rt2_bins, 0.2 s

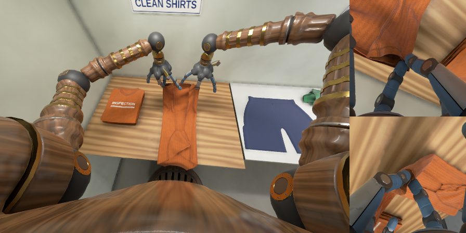R 697 -105 1033, -1 3 -100, -97 23 2, 0, tips 0 -7 180, 116 0 177, 0 13 179, -116 0 177. L 690 137 1034, 0 -3 -100, -97 23 0, 0, tips 0 6 181, 123 0 175, 0 -13 181, -116 0 177. Base. Head 5 60. Camera 105 6 1629, 49 4 -87, 9 -100 0

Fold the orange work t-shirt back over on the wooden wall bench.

0 120 128 134 128 127 128 255 128 128 128 128 128 128 128 128 128 128 128 128 120 127 134 128 128 128 255 128 128 128 128 128 128 128 128 128 128 128 128 128 128 128 128 128
